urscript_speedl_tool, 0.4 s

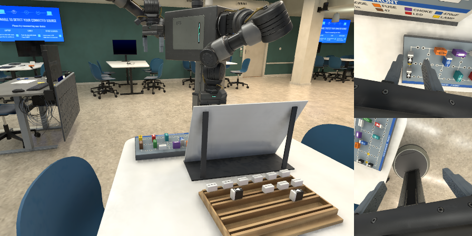R -126 24 1201, 0 100 0, -76 0 66, 110. L 154 312 912, 0 100 0, -100 0 -6, 36. Base. Camera 479, 0 32 95, 100 0 0

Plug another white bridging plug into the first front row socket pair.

speedl(in_tool([0.000, 0.000, 0.000, 0.00, 0.00, 0.00]), a=5) # right
rq_move(0) # right
speedl(in_tool([0.138, -0.016, -0.190, 0.00, -0.01, 0.24]), a=5) # left
rq_move(171) # left
set_base([0.000, 0.000, 0.000])
